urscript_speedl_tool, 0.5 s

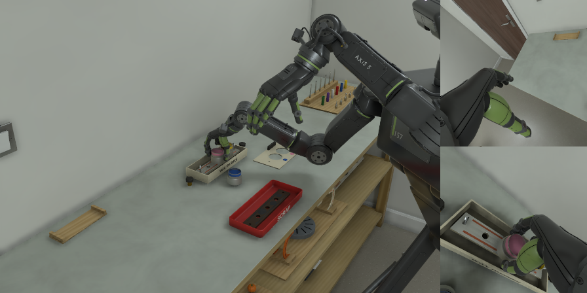R -7 837 1549, 0 100 1, -82 0 58, 56, tips 15 11 124, 24 82 126, 6 82 125, -9 40 63, -22 40 58. L 125 434 958, 0 100 0, 95 0 33, 96, tips 15 12 123, 21 -106 124, 4 -106 125, -13 -107 122, -28 -104 102. Base. Camera 885, 0 46 89, 100 0 0

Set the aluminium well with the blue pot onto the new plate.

speedl(in_tool([0.016, -0.033, -0.093, 0.00, 0.00, 0.00]), a=5) # right
rq_move(102) # right
set_thumb([0.000, -0.002, 0.000]) # right
set_index([0.000, 0.003, 0.000]) # right
set_middle([0.000, 0.003, 0.000]) # right
set_ring([0.000, 0.000, 0.005]) # right
set_little([0.001, -0.002, 0.003]) # right
speedl(in_tool([0.000, 0.000, 0.000, 0.00, 0.00, 0.00]), a=5) # left
rq_move(0) # left
set_thumb([0.000, 0.000, 0.000]) # left
set_index([0.000, 0.000, 0.000]) # left
set_middle([0.000, 0.000, 0.000]) # left
set_ring([0.000, 0.000, 0.000]) # left
set_little([0.000, 0.000, 0.000]) # left
set_base([0.000, 0.000, 0.000])
